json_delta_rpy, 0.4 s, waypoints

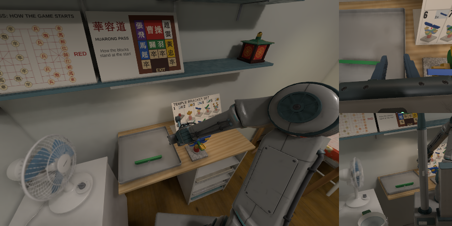R 505 159 182, 56 29 -78, 45 -89 0, 34. Base. Camera 10 155 746, 80 5 -60, 6 -100 0

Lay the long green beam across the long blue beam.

{"arm": {"position": {"x": -8.6, "y": 35.3, "z": -13.4}, "rotation": {"roll": 0.4, "pitch": -0.3, "yaw": 25.8}}, "base": {"forward": 0.1, "left": 0.0, "turn_left": 0.0}}
